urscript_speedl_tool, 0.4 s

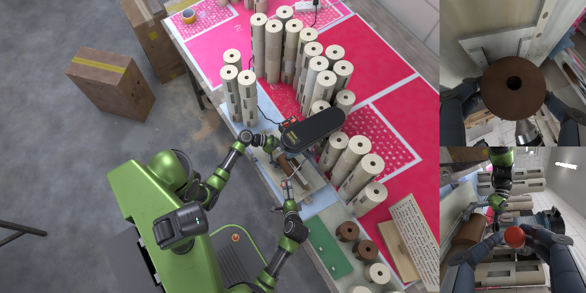R 116 1380 422, -9 0 100, -3 -100 -1, 28, tips 0 -24 145, 12 18 145, -12 22 147. L 137 1512 578, 62 62 -48, 78 -41 46, 74, tips 0 46 145, 12 -46 146, -12 -46 146. Base. Camera 2319, -12 91 40, 99 13 0

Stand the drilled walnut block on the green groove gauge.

speedl(in_tool([0.007, 0.138, -0.001, -0.01, 0.00, 0.64]), a=5) # right
rq_move(236) # right
set_thumb([0.000, 0.000, 0.000]) # right
set_index([0.000, 0.017, 0.006]) # right
set_middle([0.000, 0.006, 0.002]) # right
speedl(in_tool([0.000, 0.000, 0.000, 0.00, 0.00, 0.00]), a=5) # left
rq_move(135) # left
set_thumb([0.000, 0.000, 0.000]) # left
set_index([0.000, 0.000, 0.000]) # left
set_middle([0.000, 0.000, 0.000]) # left
set_base([0.000, 0.000, 0.000])
